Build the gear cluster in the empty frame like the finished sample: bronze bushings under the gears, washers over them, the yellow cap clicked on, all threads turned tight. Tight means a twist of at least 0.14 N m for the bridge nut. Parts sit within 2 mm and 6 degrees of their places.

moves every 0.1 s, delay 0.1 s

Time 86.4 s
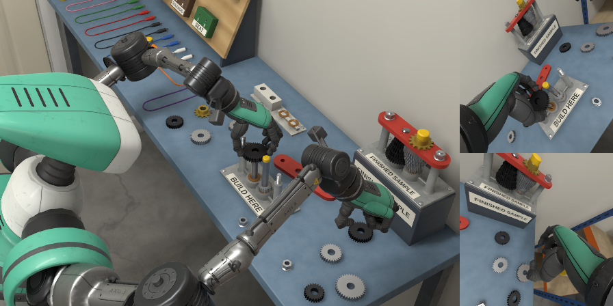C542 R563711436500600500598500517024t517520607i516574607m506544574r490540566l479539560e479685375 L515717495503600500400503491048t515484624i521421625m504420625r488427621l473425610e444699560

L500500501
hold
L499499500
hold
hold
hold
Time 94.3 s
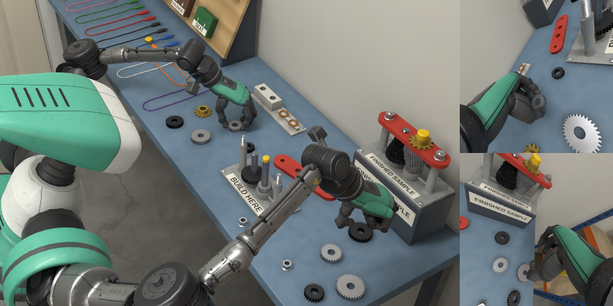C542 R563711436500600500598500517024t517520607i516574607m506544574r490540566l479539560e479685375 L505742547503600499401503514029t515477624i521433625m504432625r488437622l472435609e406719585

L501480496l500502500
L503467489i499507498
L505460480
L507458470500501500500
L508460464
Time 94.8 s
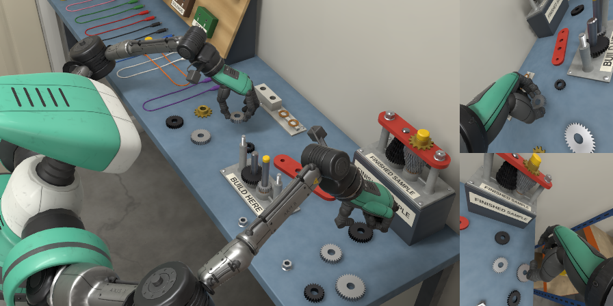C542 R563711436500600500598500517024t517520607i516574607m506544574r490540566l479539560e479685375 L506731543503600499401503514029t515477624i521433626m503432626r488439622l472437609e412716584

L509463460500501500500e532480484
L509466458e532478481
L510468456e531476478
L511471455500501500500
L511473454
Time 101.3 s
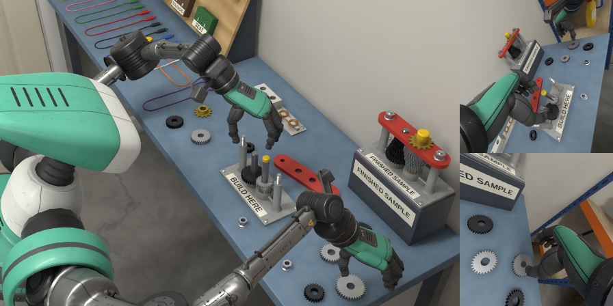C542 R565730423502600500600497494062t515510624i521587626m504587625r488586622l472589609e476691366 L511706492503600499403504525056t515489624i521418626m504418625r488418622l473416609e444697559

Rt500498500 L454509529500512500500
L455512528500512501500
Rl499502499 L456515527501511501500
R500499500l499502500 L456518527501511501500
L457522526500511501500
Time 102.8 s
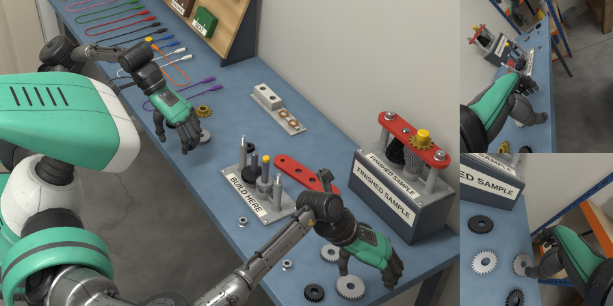C542 R565730423503600500600497494062t515508624i521586626m504586625r488586622l472588609e477692366 L468732518502600498419503559056t515489624i521418626m504418625r488417622l473415609e391717587

L500500500
hold
L500500500
L500501500
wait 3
B501504500
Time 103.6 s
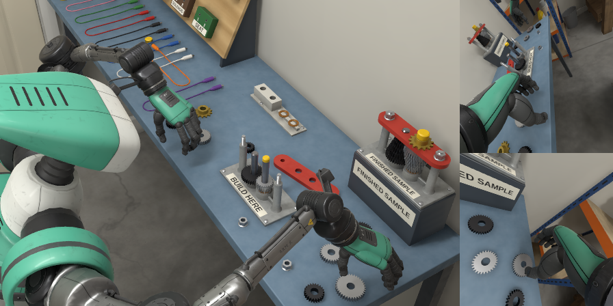C542 R565730423503600499600497494062t515508624i521586626m504586625r488586622l472588609e477692366 L468733518502600498419503559056t515489624i521418626m504418625r488417622l473415609e391718587

B503515500
B506531500
B509546499
B511555499
B511557499
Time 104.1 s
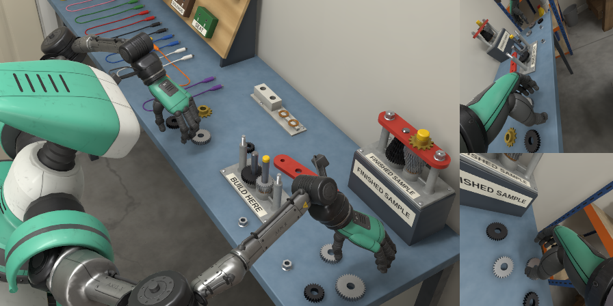C542 R564730436503600500600497494062t515508624i521586626m504586625r488586622l472588609e475692377 L467733531502600498420503559056t515489624i521418626m504418625r488417622l473415609e390718598

B510551500
B508540500
B505525500
hold
hold
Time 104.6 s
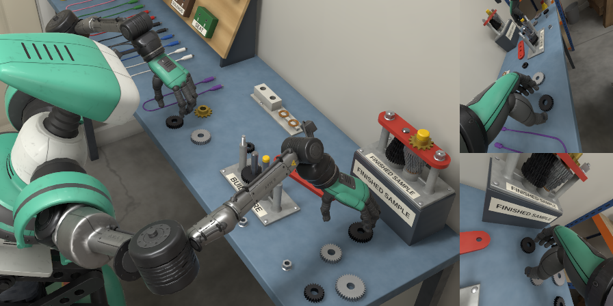C542 R561730458503600499600497494062t515508624i521586626m504586625r488586622l472588609e473692400 L465733553502600497420503559056t515489624i521418626m504418625r488417622l473415609e388718621

hold
hold
hold
hold
L500499500
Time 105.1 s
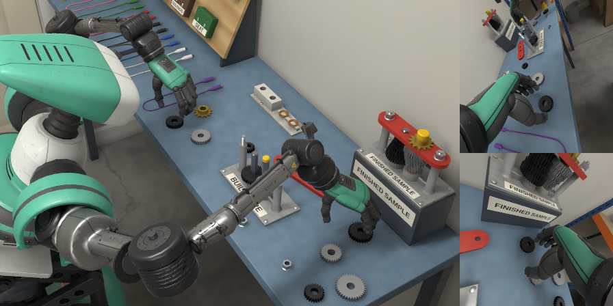C542 R561730457503600499600497494062t515508624i521586626m504586625r488586622l472588609e473692400 L465733552502600498420503559056t515489624i521418626m504418625r488417622l473415609e388718621

hold
hold
hold
R508498503
R517498505
R522502508
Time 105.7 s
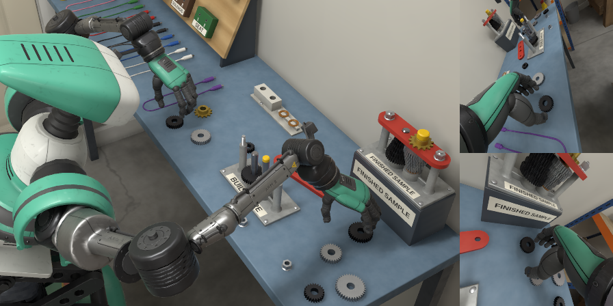C542 R562730457503600499600497494062t515508624i521586626m504586625r488586622l472588609e473692401 L465733552502600498420503559056t515489624i521418626m504418625r488417622l473415609e388718621

R521506507
R515508505
R509507502
R503505501
hold
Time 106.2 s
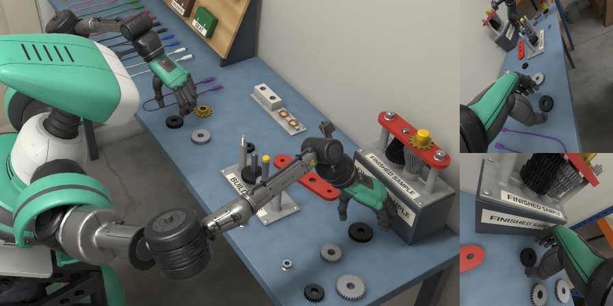C542 R571732460502600499600498494062t515508624i521586626m504586625r488586622l472588609e478692408 L465733552502600498420503559056t515489624i521418626m504418625r488417622l473415609e388718621

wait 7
R500499500
hold
hold
hold
R499509497
R499519494
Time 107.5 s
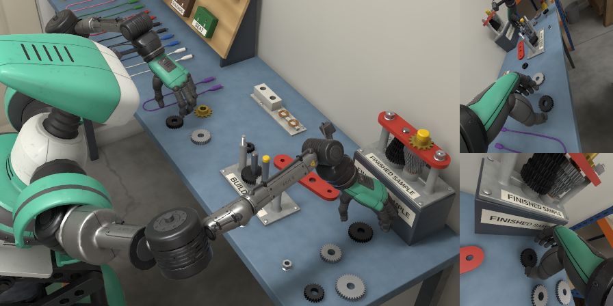C542 R571733460503600500600497494062t515508624i521586626m504586625r488586622l472588609e478692408 L465733552502600498420503559056t515489624i521418626m504418625r488417622l473415609e388718621

R499524495
R499521498
R499513500
hold
hold
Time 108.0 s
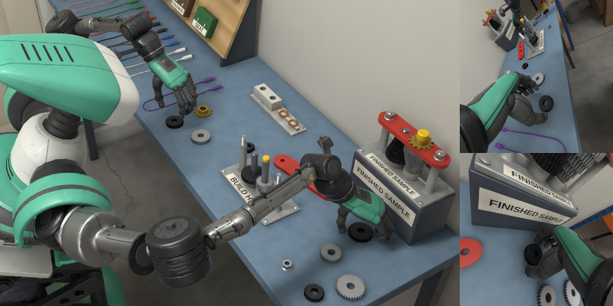C542 R571741459503600500600497494062t515508624i521586626m504586625r488586622l472588609e478694406 L465733552502600498420503559056t515489624i521418626m504418625r488417622l473415609e388718621

hold
R500502500t501505500i500495500m500494500r500494500l500495500
R500500499t501511500i500490500m500489500r500489500l500489500
Rt501512500i500489500m500488500r500488500l500489500
Rt500511500i500495500m500495500r500495500l500497500
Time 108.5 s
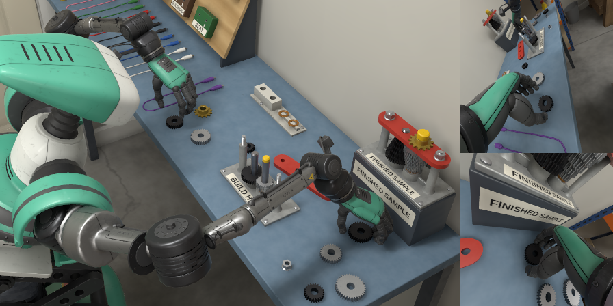C542 R571741459502600500600498494050t515513624i521579626m504578625r488578622l472579610e478694407 L465733552502600498420503559056t515489624i521418626m504418625r488417622l473415609e388718621

R500500500t500503500i500495500m500496500r500496500l500497500
Rt500503499i500497499m500499499r500495500l501495500
Rt500509499i500494499m500497499
Rt501514498i500493499m500497499
hold
Rt501515497i500491498m500495499r500498500l500498500
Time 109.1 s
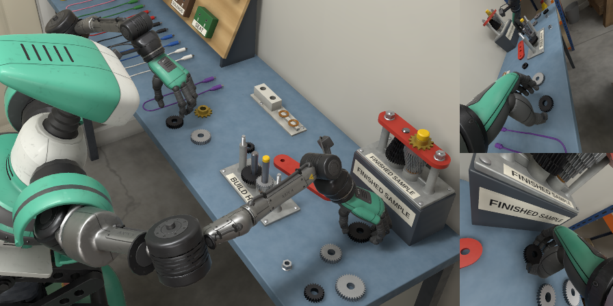C542 R571741459502600500600498494043t515517624i521575626m504575625r488570622l473572610e478694406 L465733552502600498420503559056t515489624i521418626m504418625r488417622l473415609e388718621

Ri500490498m500494499
hold
Rt501515498
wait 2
R498487502500498500500
R493474505500496500500
R484462511501491499500
R475460516500485500500
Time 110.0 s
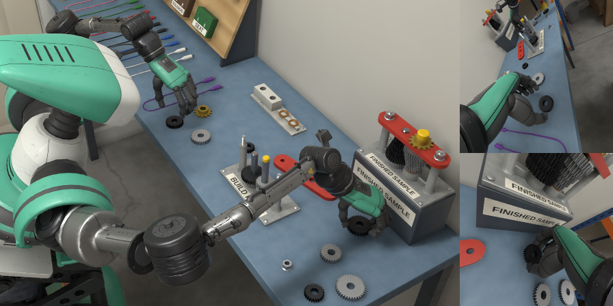C542 R569735460502600500600498498042t515517624i521575625m504574625r488568622l473570610e478693406 L465733552502600498420503559056t515489624i521418626m504418625r488417622l473415609e388718621

R471464519500482500500
R470470520500481500500
R469475521501481500500e493499491
R469476521501481501500e495500493
R469479520500482501500e496500495
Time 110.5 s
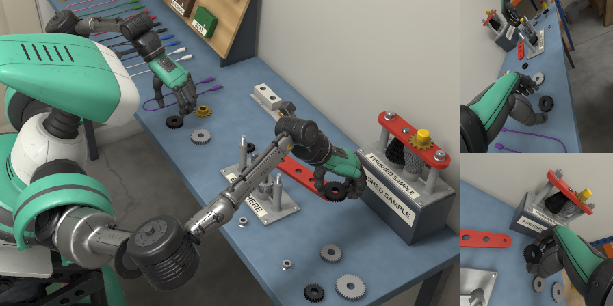C542 R556720469503600501596497526042t515517624i521575625m504574625r488568622l473570610e473689402 L465733552502600498420503559056t515489624i521418626m504418625r488417622l473415609e388718621

R470480520500482500500
R469482520500482500500
R469482520501481501500
R469483520501481501500
R470485521500481501500
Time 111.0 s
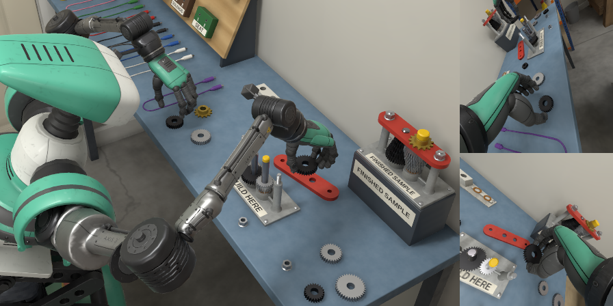C542 R539709480502600502581497558042t515517624i521575625m504574625r488568622l473570610e471689400 L465733552502600498420503559056t515489624i521418626m504418625r488417622l473415609e388718621

R470486521500482500500
R469486521500482500500
R469487520501481500500
R470489519501481501500
R473492518500484501500
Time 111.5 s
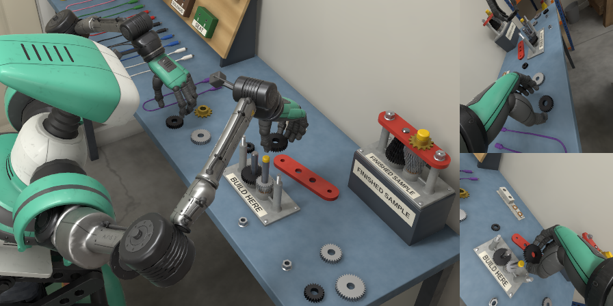C542 R524703491502600502558497581042t515517624i521575625m504574625r488568622l473570610e470687401 L465733552502600498420503559056t515489624i521418626m504418625r488417622l473415609e388718621

R477495515500486500500
R483499511500490500500
R489502507501494500500
R495502503501497501500
hold
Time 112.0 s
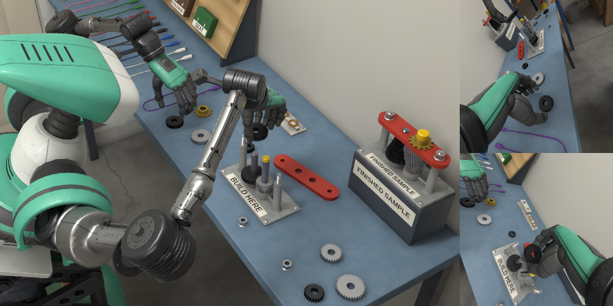C542 R514702497502600503542497591042t515517624i521575625m504574625r488568622l473570610e471686403 L465733552502600498420503559056t515489624i521418626m504418625r488417622l473415609e388718621

hold
hold
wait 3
R500511499
R500523497499500500500e502512493
R500529497
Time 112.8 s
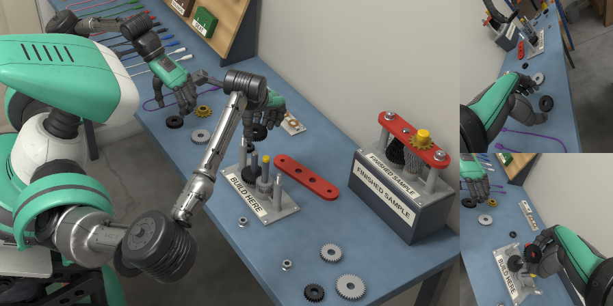C542 R514704497501600503541497591042t515517624i521575625m504574625r488568622l473570610e471687402 L465733552502600498420503559056t515489624i521418626m504418625r488417622l473415609e388718621

R500525497
R500519499
R499514500
R500507500
R500502500
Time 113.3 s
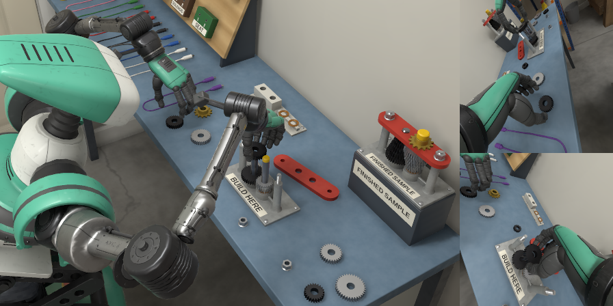C542 R515716496501600502541498591042t515517624i521575625m504574625r488568622l473570610e472692399 L465733552502600498420503559056t515489624i521418626m504418625r488417622l473415609e388718621

hold
hold
hold
R498509499499501499500
R498519498
R498526499
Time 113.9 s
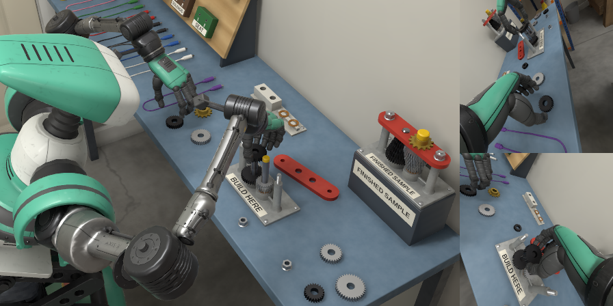C542 R515717496501600502542498591042t515517624i521575625m504574625r488568622l473570610e472692398 L465733552502600498420503559056t515489624i521418626m504418625r488417622l473415609e388718621

R500526499
R500522500
R499516500
R499508500
Rt502515498i498491499
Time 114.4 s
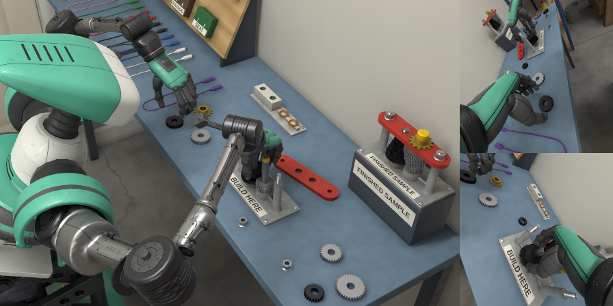C542 R515729495502600501542498591042t515517624i521575625m504574625r488568622l473570610e471696396 L465733552502600498420503559056t515489624i521418626m504418625r488417622l473415609e388718621

hold
hold
Rt501507499i500495499m501497499 L500505498500501500500
R499497500t499500500i501500500m501500500 L501510496500502500500
R499486500t499499500i501501500m500501500r500501500l500501500 L501509496
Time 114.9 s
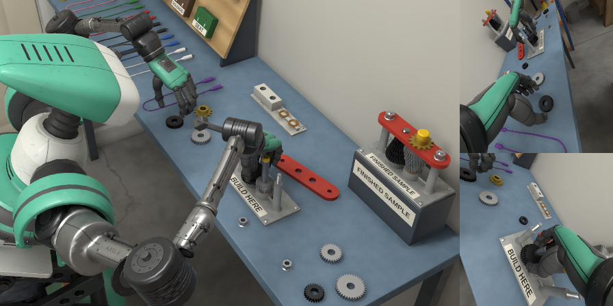C542 R515730495502600501542498591042t516518625i520575626m504574625r488568622l473570610e471696396 L465733552502600498420503560056t515489624i521418626m504418625r488417622l473415609e388718621

R500473500t499498500i501501500m500501500r500502500l500502500
R500458499t500497500i500502500m500503500r500505500l500505500e500488507
R501452498t500493500i500507500m500508500r500513500l500512500e501487509
R509457489500503500500t500495500r500513500
R518468477500507500500l500508499
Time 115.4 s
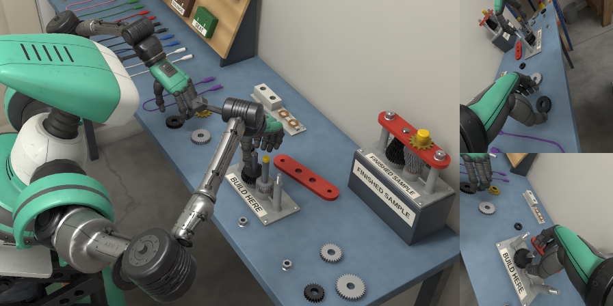C542 R515716495502600502542498591050t515514625i521579626m504579626r488574622l473576610e471692398 L465736551502600498421503561056t515489624i521418626m504418625r488417622l473415609e388718621

R526486465500510500500l500504499
R530499459500511500500l500503500
R532509457500512500500
R532513458500512500500
R531516459499512499500
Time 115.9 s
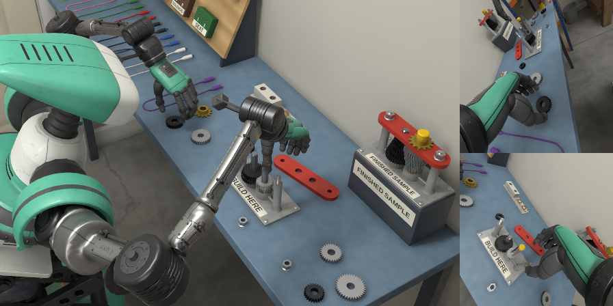C542 R527709478502600502556498583058t515510625i521583626m504583626r488583622l472586609e468693394 L465736551502600498421503561056t515489624i521418626m504418625r488417622l473415609e388718621

R530518460499512499500e497515490
R530520461500512500500
R529523461500512500500
R528525462500511499500
R526527464500510499500
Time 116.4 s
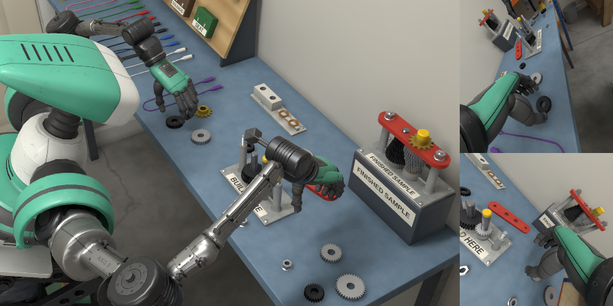C542 R541718460502600502571498570058t515510625i521583626m504583626r488583622l473586609e466700388 L465736551502600498421503561056t515489624i521418626m504418625r488417622l473415609e388718621

R522528470500508500500
R516528478500506500500
R510523487499504500500
R504515494500502499500
R501508498500501499500
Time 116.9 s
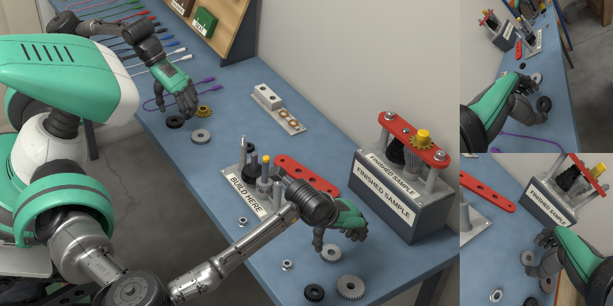C542 R553732444502600501581498559058t515510625i521583626m504583626r488583622l473586609e464705386 L465736551502600498421503561056t515489624i521418626m504418625r488417622l473415609e388718621

hold
hold
hold
L500508502
L499516503
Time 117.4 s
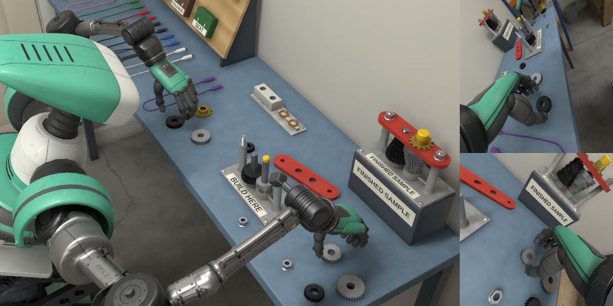C542 R554735444503600501581497558058t515510625i521583626m504583626r488583622l473586609e464706385 L465736551502600498421503561056t515489624i521418626m504418625r488417622l473415609e388718621

L499518502
L499514501
L500508500
hold
hold
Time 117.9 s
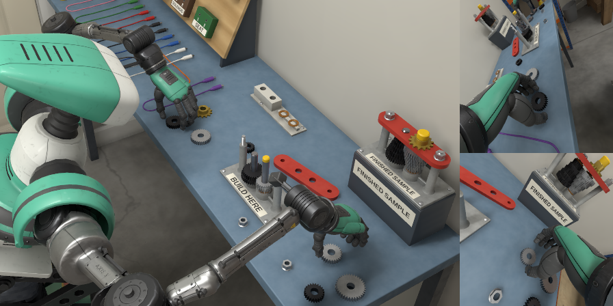C542 R553734444503600501581497558058t515510625i521583626m504583626r488583622l473586609e463706385 L465742552502600498421503561056t515489624i521418626m504418625r488417622l473415609e385719621

hold
Lt499499500
Lt499494500i500505500m500505500r500505500l500505500
L499501500t499488500i500511500m500511500r500511500l500510500
L499500500i500512500m500512500r500512500l500511500
Lt500488500i500506500m500505500r500505500l500504500
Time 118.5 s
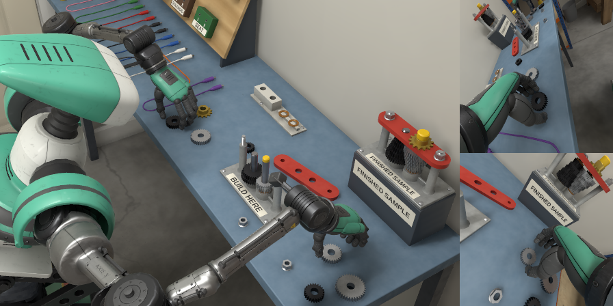C542 R553735444503600501581497558058t515510625i521583626m504583626r488583622l473586609e464706385 L465742552501600498421502561049t515487624i521423626m504423625r488422622l473421610e385719621

Lt500496500i500504500m500504500r500504500l500504500
Lt501498500m501500500r500506500l500506500
Lt501494499i500505499m501502500
Lt501489498i500506498m500503499
hold
